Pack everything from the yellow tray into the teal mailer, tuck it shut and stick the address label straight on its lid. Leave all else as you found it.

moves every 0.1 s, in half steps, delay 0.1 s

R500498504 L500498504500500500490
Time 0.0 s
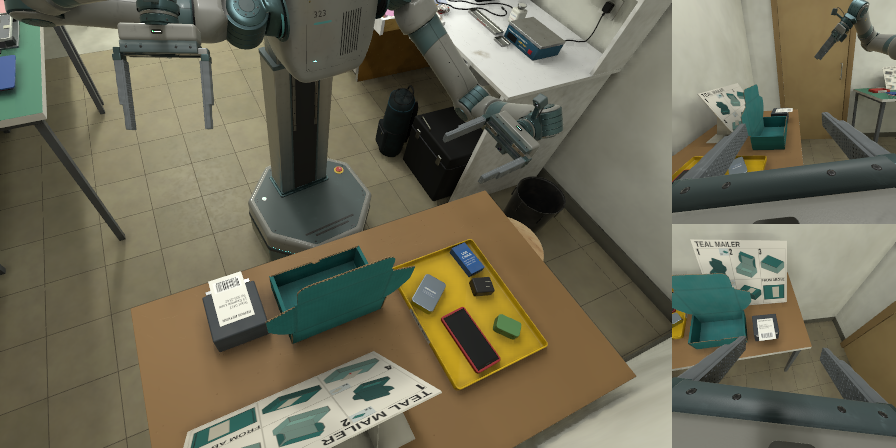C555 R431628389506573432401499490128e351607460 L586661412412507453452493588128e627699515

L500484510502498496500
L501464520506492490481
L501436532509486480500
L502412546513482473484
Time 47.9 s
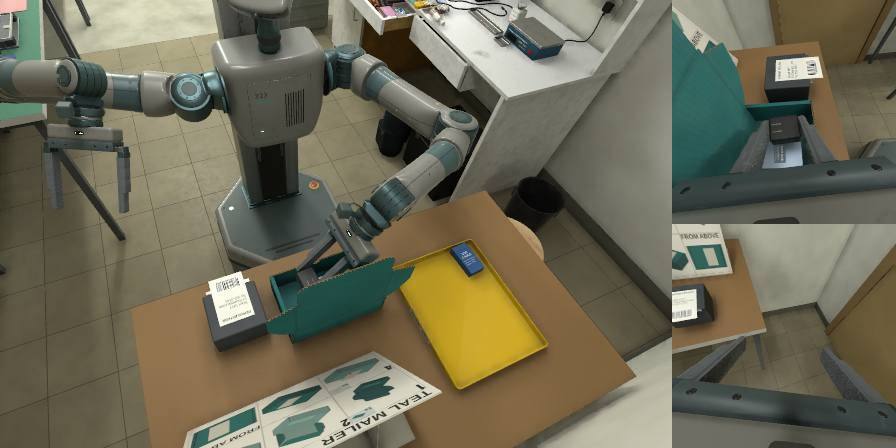C555 R379676375498573432400499502128e308655454 L494698347437571468454499589049e587665439

L468500491
hold
hold
hold
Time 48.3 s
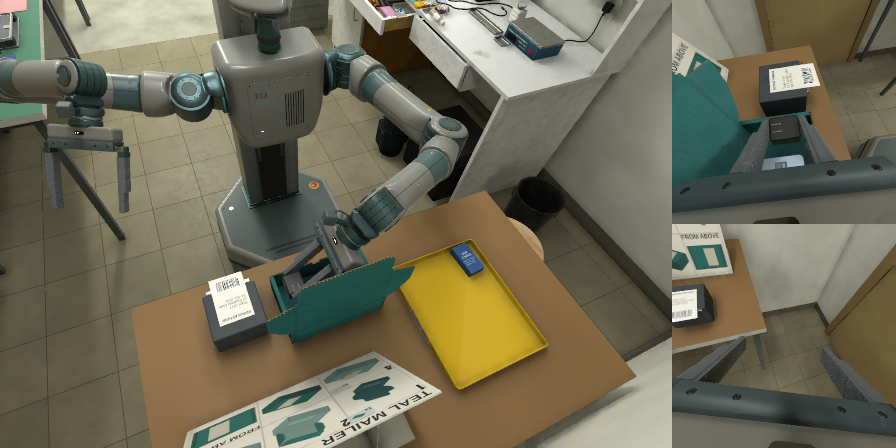C555 R379676375498573432400499502128e308655454 L488699345435571472460500592049e579666433

hold
L502522502
L502548502500498500500
L502572504e506538500
L502580502e508542504
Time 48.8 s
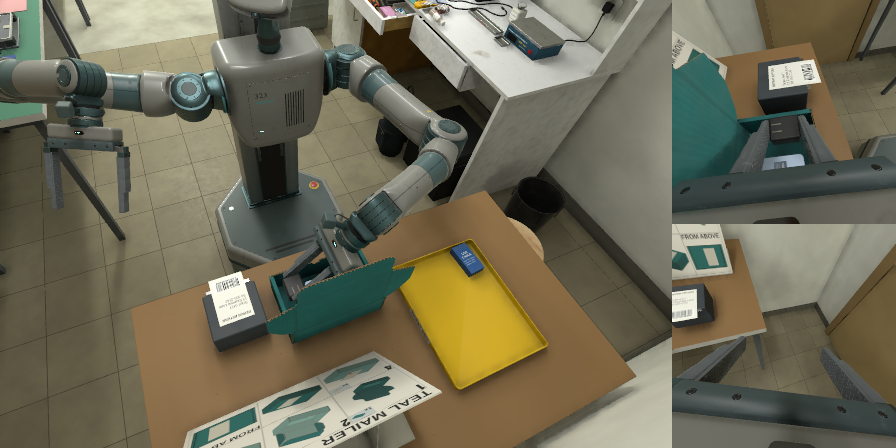C555 R379676375498573432400499502128e308655454 L488703345435571472460500592049e579668433

Re500498500 L500574504
L500562504
L500546504
L502536504500500500514
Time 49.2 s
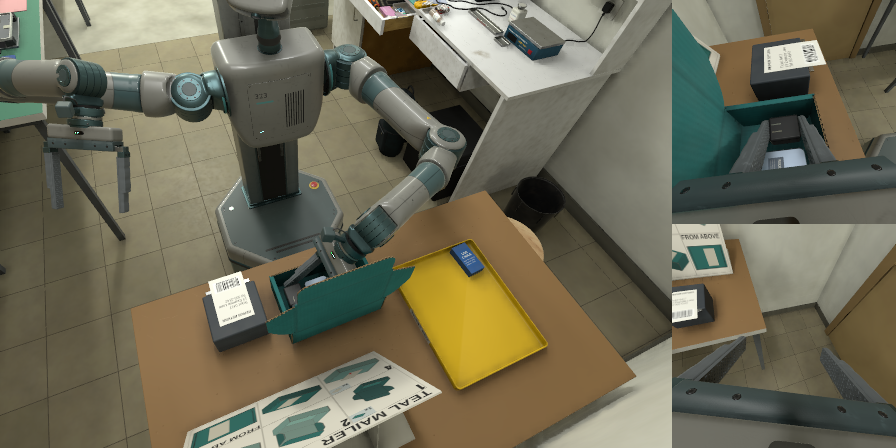C555 R379676375498573432400499502128e308655455 L488715345435571471459500591049e581674434

L502520502500500500507
L500510502
L500502502
hold
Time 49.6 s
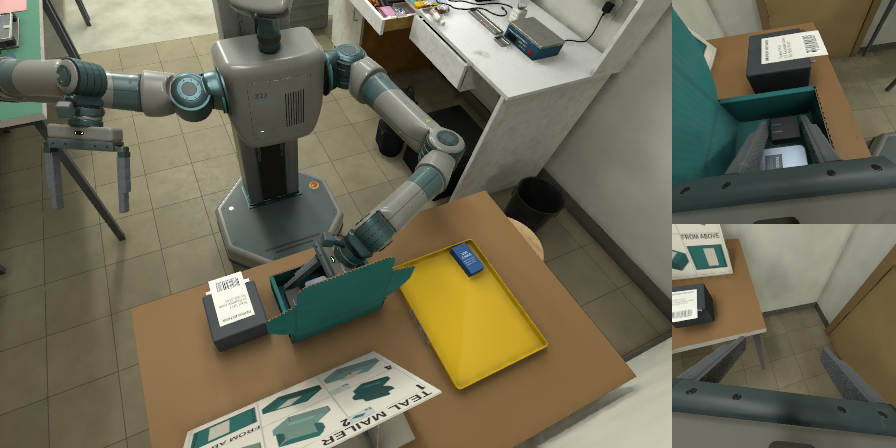C555 R379676375498573432400499502128e308655455 L488719345435571471459500591056e581676434

hold
L502468502
L502436502
L512402505498496500500
L524394511498492500504
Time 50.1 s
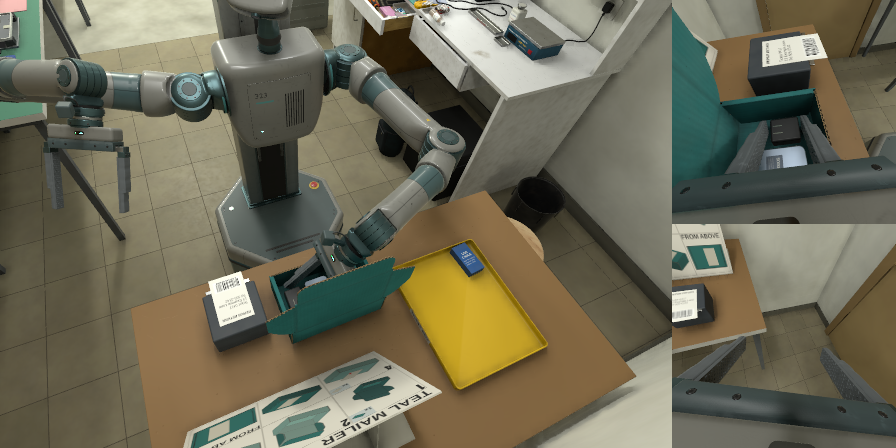C555 R379676375498573432400499502128e308655455 L489715345435571471459500591056e581675434

L553412518498478502500
L579440525498466502500
L603466530498456502500
L613480533498452502500
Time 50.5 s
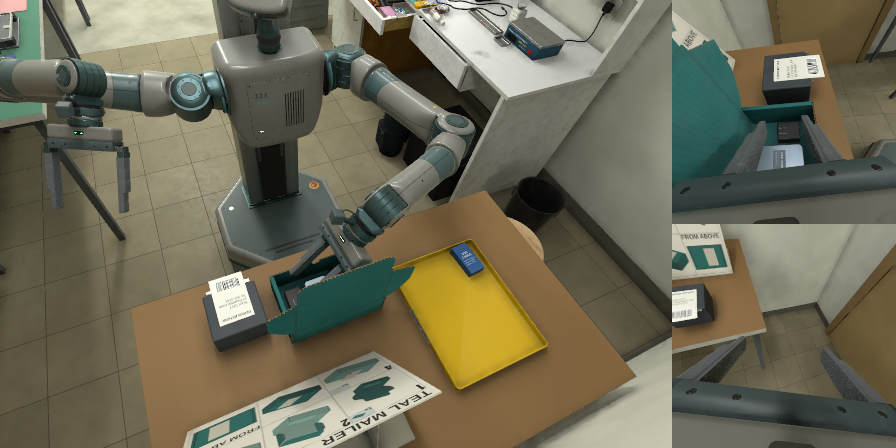C555 R379676375498573432400499502128e308655455 L495701346438570465451501587060e587665439

L618486535498452502500
L620490537498452502500e576460589
L620492537498452500500
L622494539498452500500
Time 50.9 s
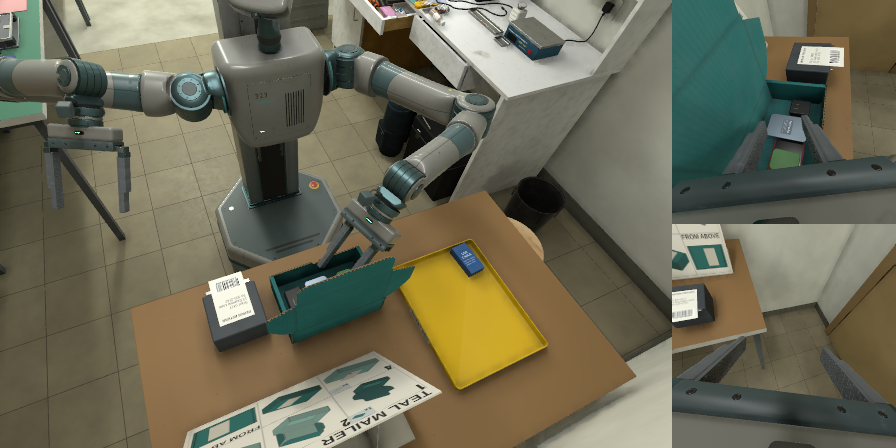C555 R379676375498573432400499502128e308655455 L513699352449569449430501571060e600659453

L622496539498450500500
L624498537498450502500
L624500537496450502500
L624502537496450502505e543498576
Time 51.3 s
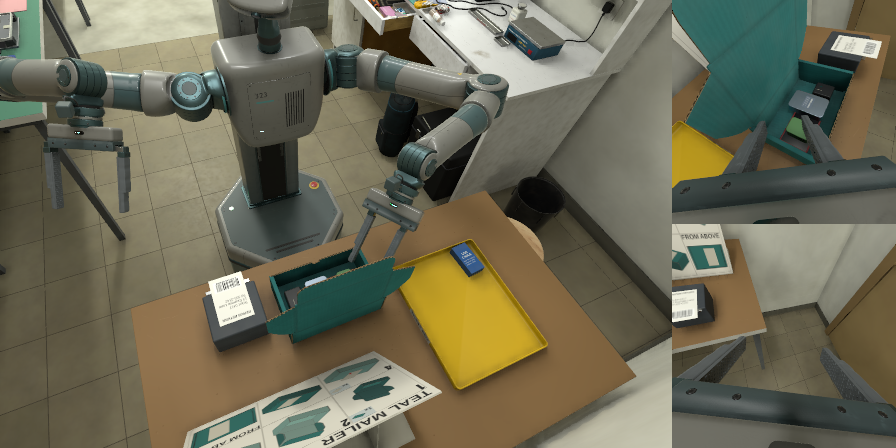C555 R379676375498573432400499502128e308655455 L532698358465568436413502549060e610655467

L624506539498450500500e537502569
L624508539498450500497e535506567
L624512539498450500500e531510561
L624516539498450500500e528516557
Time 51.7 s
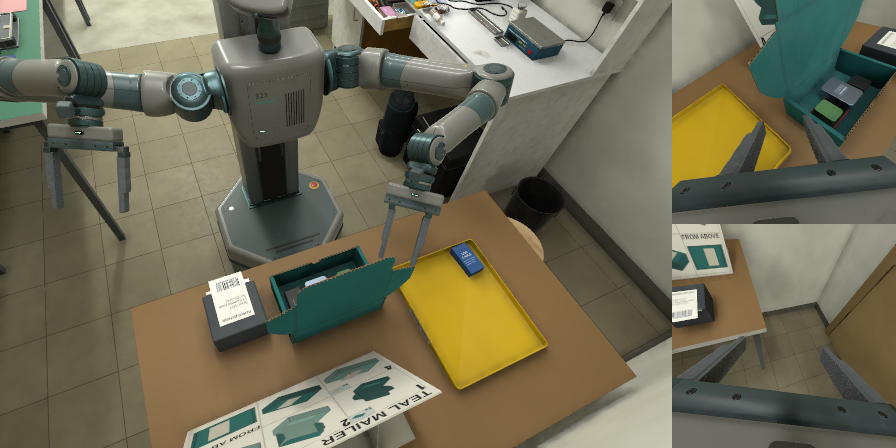C555 R379676375498573432400499502128e308655455 L552699363483567428403502524062e616655479

L624518539498450500500e526516555
L622520541498450500500e522516549
L624522541496450500500e520518547
L622522541496450500505
